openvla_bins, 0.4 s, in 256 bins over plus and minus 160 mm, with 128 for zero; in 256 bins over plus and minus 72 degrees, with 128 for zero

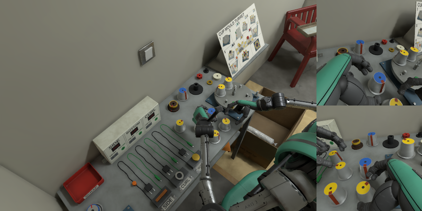R 373 61 1082, -53 76 37, -51 -64 57, 58, tips 15 10 124, 23 83 125, 6 84 125, -10 40 67, -22 39 60. L 253 44 1046, 64 8 76, 58 60 -55, 54, tips 15 -12 124, 24 -81 125, 7 -82 125, -10 -41 66, -21 -39 59. Base. Camera 1000, -10 -62 -78

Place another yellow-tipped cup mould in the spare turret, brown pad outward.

118 135 137 128 128 128 154 128 128 128 128 128 128 128 128 128 128 128 128 128 128 128 128 128 128 128 128 128 145 128 128 128 128 128 128 128 128 128 128 128 128 128 128 128 128 128 128
